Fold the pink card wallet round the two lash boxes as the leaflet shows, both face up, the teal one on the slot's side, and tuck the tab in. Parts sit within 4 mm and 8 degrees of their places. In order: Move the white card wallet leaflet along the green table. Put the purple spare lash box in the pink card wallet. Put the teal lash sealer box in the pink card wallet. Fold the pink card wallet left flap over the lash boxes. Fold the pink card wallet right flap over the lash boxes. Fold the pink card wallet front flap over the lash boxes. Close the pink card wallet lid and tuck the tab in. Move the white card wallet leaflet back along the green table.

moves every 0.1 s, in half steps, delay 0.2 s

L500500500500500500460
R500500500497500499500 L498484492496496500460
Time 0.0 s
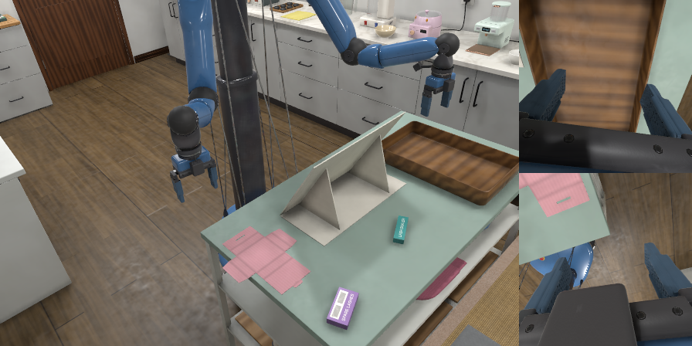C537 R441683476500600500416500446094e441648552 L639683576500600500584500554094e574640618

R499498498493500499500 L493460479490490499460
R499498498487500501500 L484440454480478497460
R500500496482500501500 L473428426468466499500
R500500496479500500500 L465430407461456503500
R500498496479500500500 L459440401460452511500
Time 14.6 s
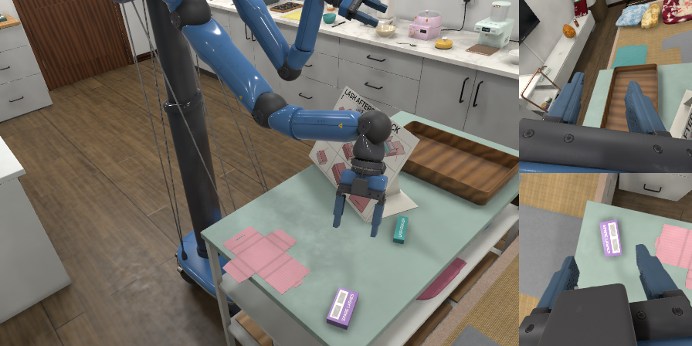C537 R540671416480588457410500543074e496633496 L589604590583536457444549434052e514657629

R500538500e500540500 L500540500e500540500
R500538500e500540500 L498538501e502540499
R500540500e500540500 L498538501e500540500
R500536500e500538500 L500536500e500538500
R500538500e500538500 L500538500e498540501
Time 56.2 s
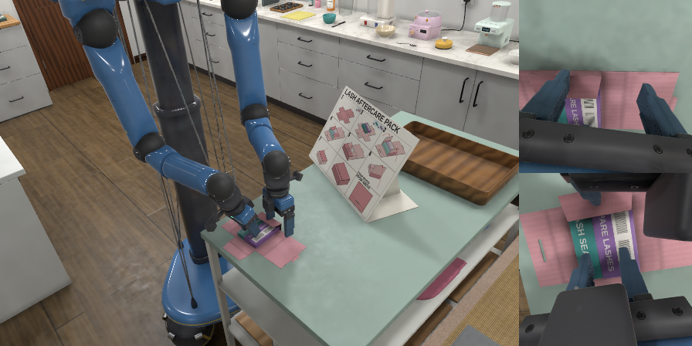C537 R475721473527593524571498429027e401665513 L497722477498600503552504415084e481667555

R439500442454512487500 L479508491524558507500
R442512448451512486500 L478508494524558503500
R448520456451512486500 L481508494521554500500
R462524468455510488500 L489512497516532500500
R476526481458510491500 L497516499511510499500
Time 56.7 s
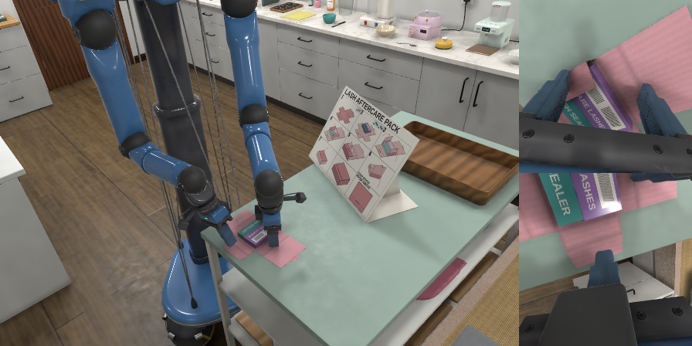C537 R461721459538591482561460431000e385670526 L491724474501596526498526404084e481660539

R491522491467508491500 L499516503504502500500
R501518497477504492500
R504512498486502496500
hold
hold
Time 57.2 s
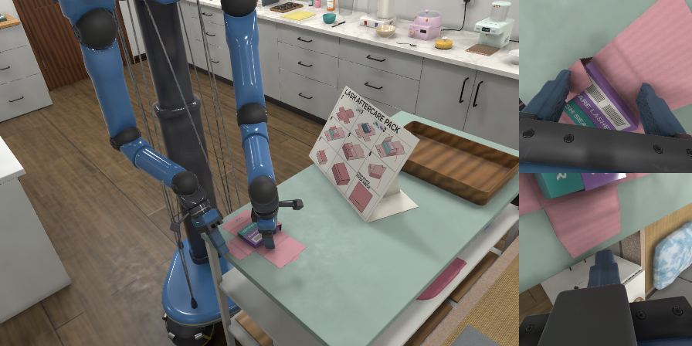C537 R456726456543577453552436443000e374670537 L491725474504595531489531406083e480657534

hold
hold
hold
R501504493
hold
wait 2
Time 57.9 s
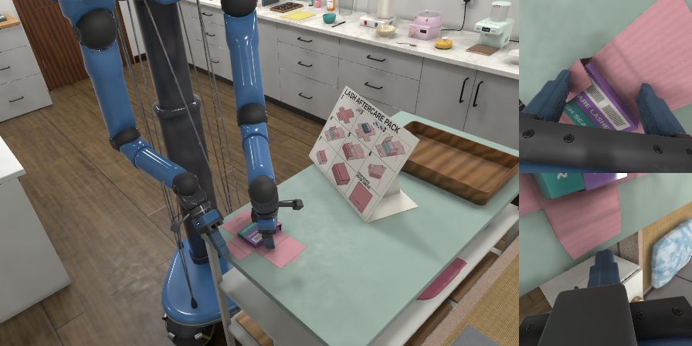C537 R456726455543576452552435444000e374670538 L491725474504595530489531405082e480658534

R502506499503504501500
R503512501503506501500
R506508503
R508502507
R507500505
R504496500
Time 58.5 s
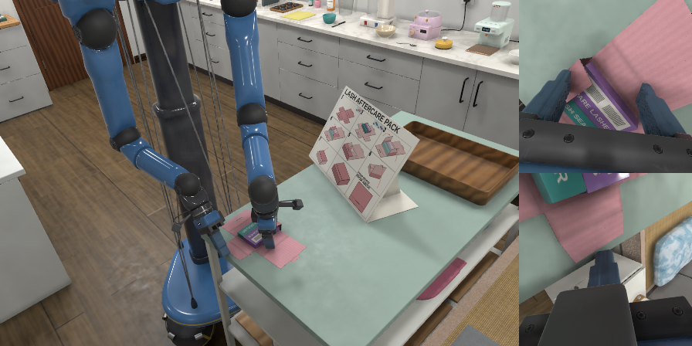C537 R457727456542577452551436442000e374670537 L491725474504595530489531405082e480658534

R500498496
R496504493
R501506497
R506504503
R505500502
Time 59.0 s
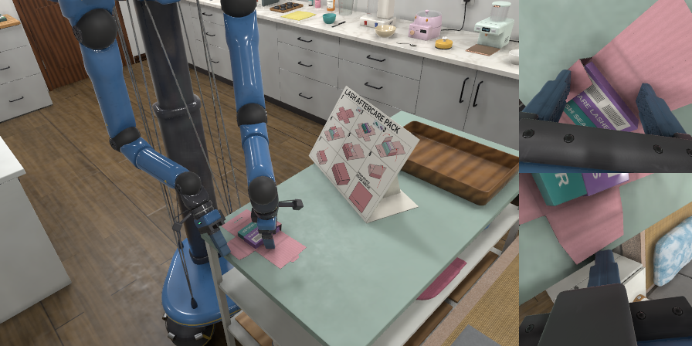C537 R457727456542577452551436442000e374670537 L491725474504595530489531405083e480658534

R504496500
R505490502
R508486502
R509486504
R513486507
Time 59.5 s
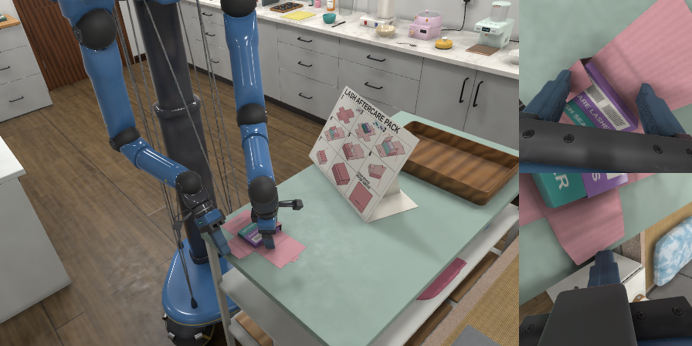C537 R457726457542577451551436442000e374670537 L491725474505595531489531406082e480658534

R515488510
R517488511
R518492513
R519498514
R519502514
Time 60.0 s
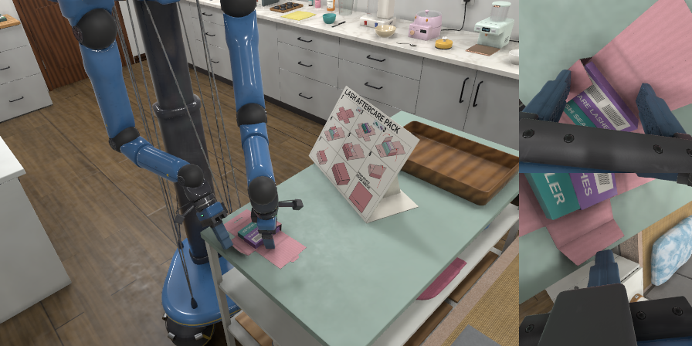C537 R459722459542577451551436442000e373670537 L491725474505595531489531406082e480658534

R518504513
R517508511
R515512510
R504514498
R491514489
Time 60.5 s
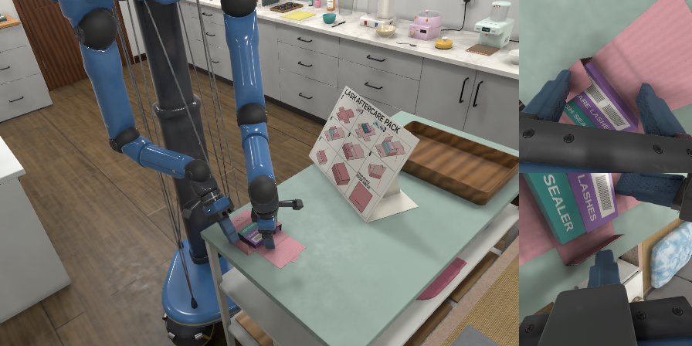C537 R464721464542577452551436442000e374670536 L491725474504595530489531405083e480658534

R488516486
R489520488
R492520490
R495516491
R501508497
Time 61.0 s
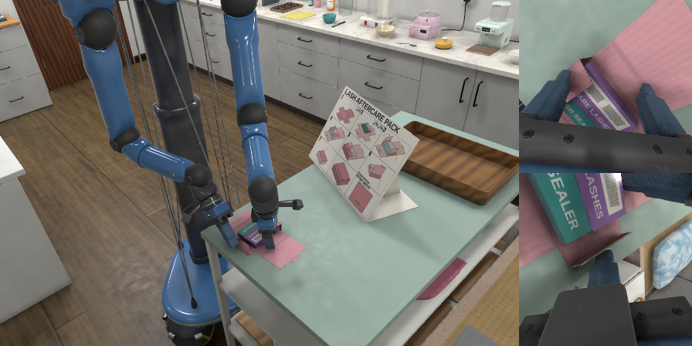C537 R463725462542577452551436442000e374670536 L491725474504595530489531405083e480658534

R505500502
R505494502
R504490500
R505488502
R506486503
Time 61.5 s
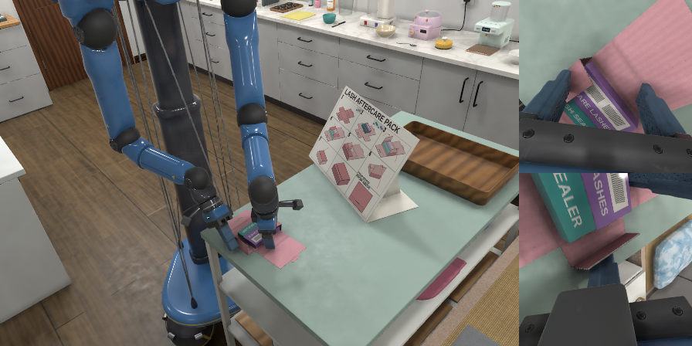C537 R462726462542577452551436442000e374670536 L491725474505595531489531406082e480658534

R510484506
R514486508
R515490510
R516494512
R518498513
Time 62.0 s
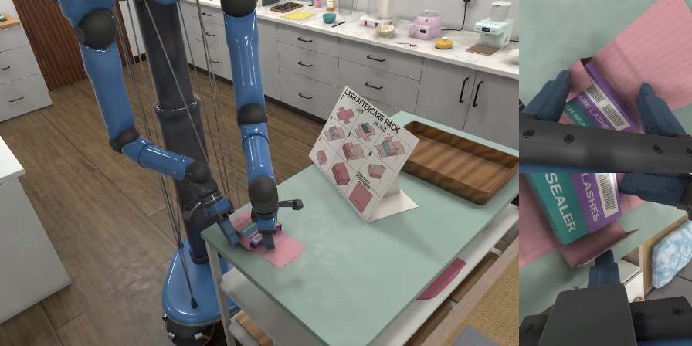C537 R464722463542577452551436442000e374670536 L491725474505595531489531406082e480658534

R518500513
R514498508
R509494504
R508494502
R507498505
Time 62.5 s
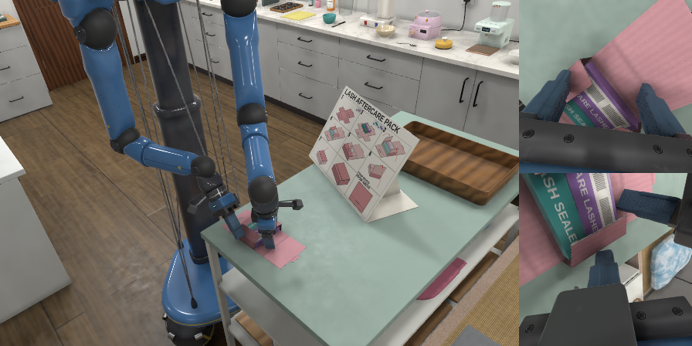C537 R468720467542577452551436442000e375670535 L491725474504595530489531405083e480658534

R507508505
R505518502
R502514499
R501510497
hold
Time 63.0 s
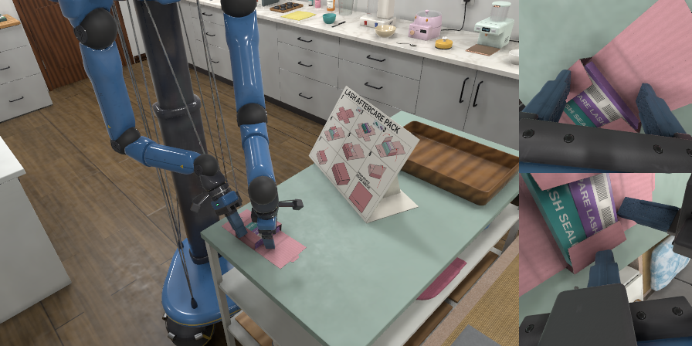C537 R470721469542577452551436442000e375670535 L491725474504595530489531405083e480658534

hold
hold
hold
R498510496 L498502501486500503500
R496510497 L497490499467502507500
L496480497457508510500
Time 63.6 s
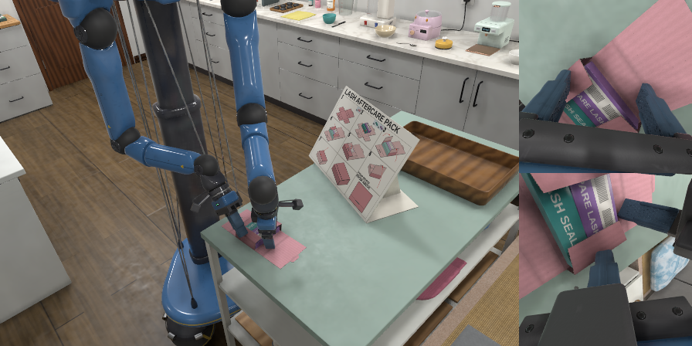C537 R470721469543576452550436442000e375670535 L491725474504595530489531405083e480658534

L493480499458520514500
L484488500476540518500
L478496498496558518500
L475500500509566516500
L475502505512566514500
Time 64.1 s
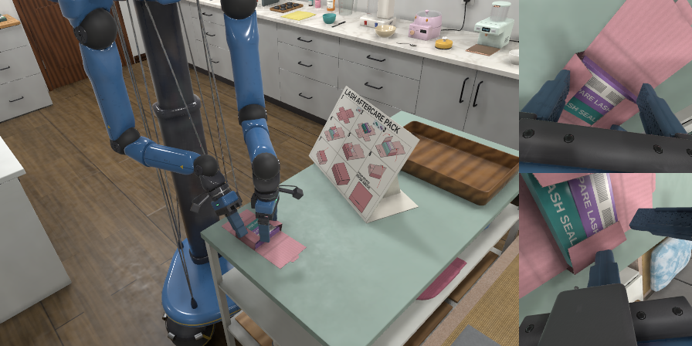C537 R470721469543576452550435443000e375670535 L488721474496600500470498405084e480666553

L483506502509546509500
R497508499 L494512501506522503500
R497498499 L498512501
R493490499505502502500 L501512502
R474484498521516500500 L501512502
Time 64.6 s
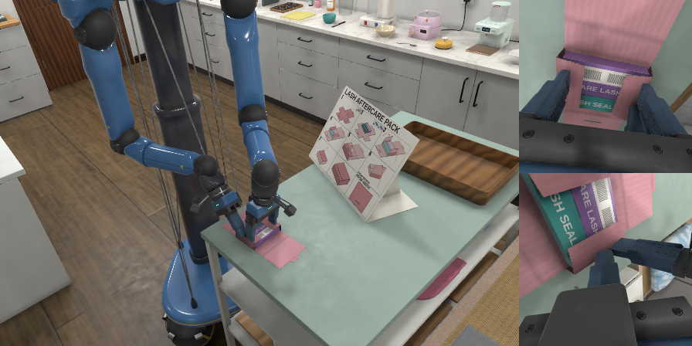C537 R470721469543576452550435442000e375670535 L483721474488599512430500429084e480664547

R454486500537532500500
R448494513546540500500
R448502526550544500500
R451508539553546501500
R455512547553546501500
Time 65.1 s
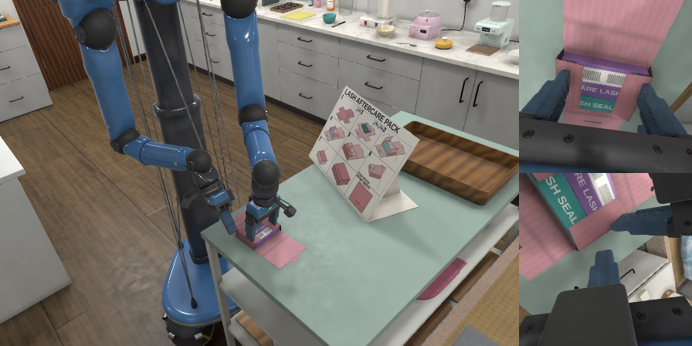C537 R461718470534587464536452420000e375670535 L483722474488599511430499429084e480664547

R463514552553546501500
R470514553553546501500
R481514552553544501500
R489512550552544499500
R499512544550544500500
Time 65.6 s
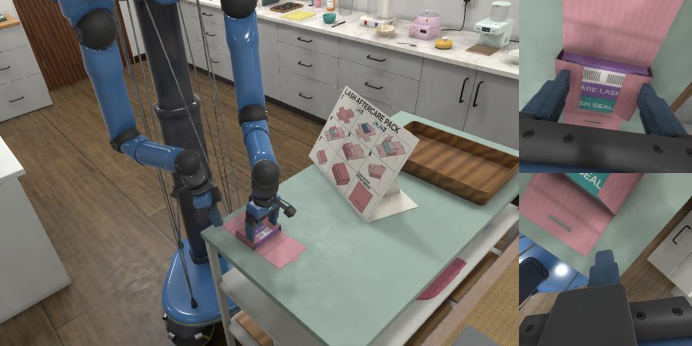C537 R449720483525597497495498400000e374670537 L483722474488599511430499429084e480664547

R507514537548542501500
R515514531547540499500
R519514526545538498500
R521512518537532500500
R521512513528524501500
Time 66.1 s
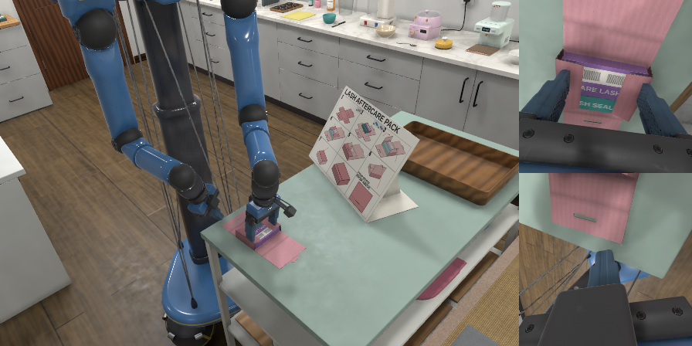C537 R449724495532590531457543420000e376670535 L483722474488599511430499429084e480664547

R515508506515512499500
hold
R502500499500500500500
R500500500
hold
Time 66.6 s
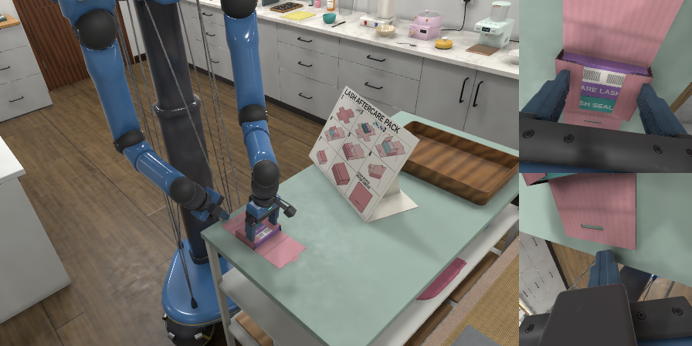C537 R454726498539582543444558440000e379670533 L483722474487599511429499429084e480664547

L499512503
L498512501
L498512501
hold
hold
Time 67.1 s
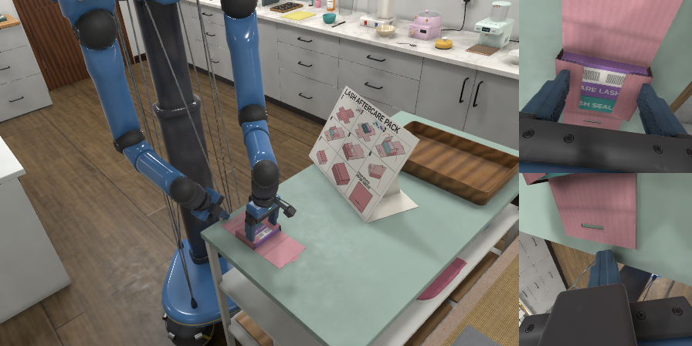C537 R454726499539582543444558440000e378670533 L483722474488599511429499429084e480664546

hold
hold
hold
R501502502500502500500
R502504504499506498500
R503506501
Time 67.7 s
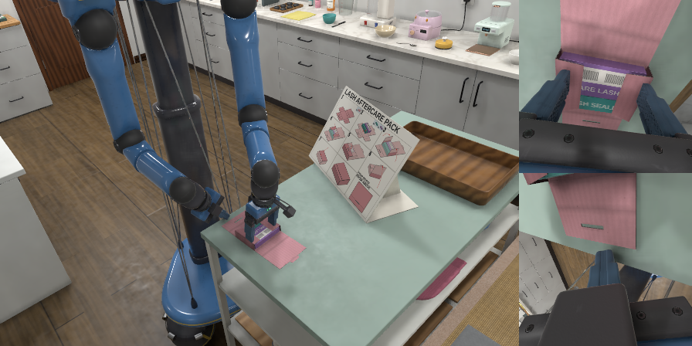C537 R453726499539582543444558440000e378670533 L483722474487599511429499429084e480664546

R503508496
R507506492
R510502490
R509498491498500501500
R504496495
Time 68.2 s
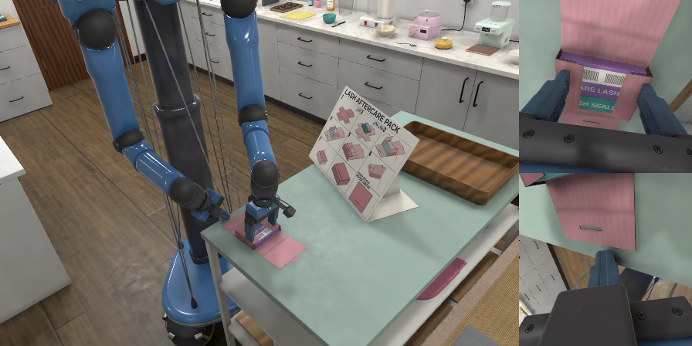C537 R454727499540581541443558442000e378670534 L483722474488599511429499429084e480664546

R498498501
R496504505
R500506500
R506504494
R507498492
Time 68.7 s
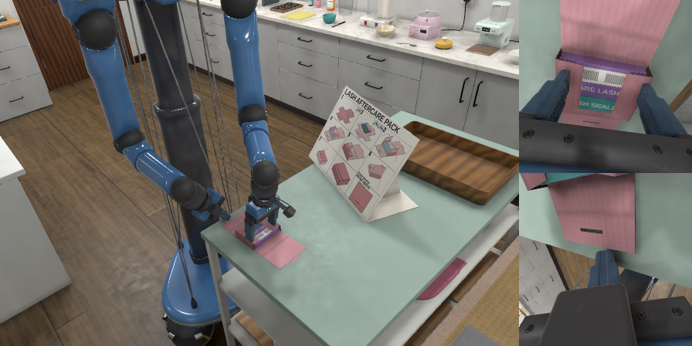C537 R454727498540582541443557441000e378670534 L483722474487599511429499429084e480664546

R506492494
R504486495
R506482494
R510478490
R513478486
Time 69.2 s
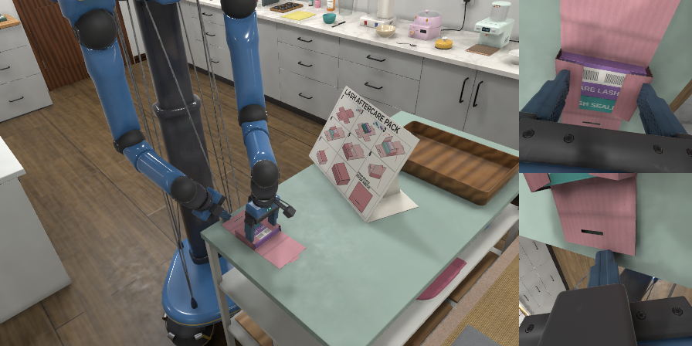C537 R455726498540582541443557441000e379670533 L483722474488599511429499429084e480664546

R517478481
R521480477
R524486473
R524492473
R524498473
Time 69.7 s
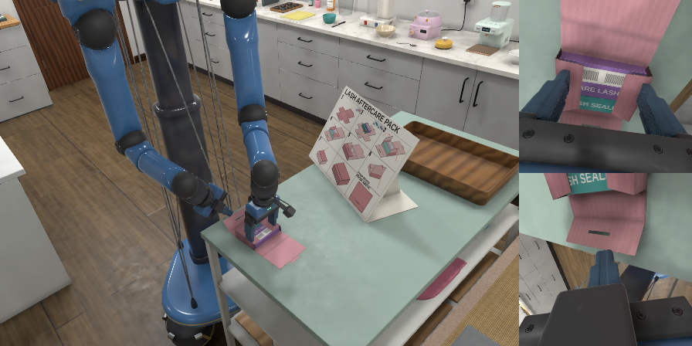C537 R458720495540582541443557441000e381670530 L483722474488599511429499429084e480664546

R522504474
R523512476
R518516479
R503518496
R488520511
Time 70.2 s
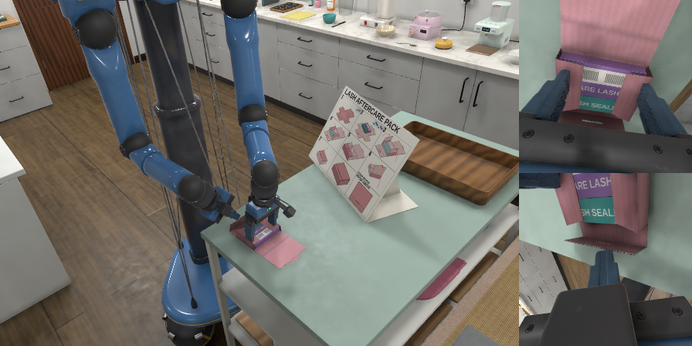C537 R464719488540582541443557441000e387669523 L483722474488599511429499429084e480664546

R485526518
R487528514
R491524509
R496516505
R500508500
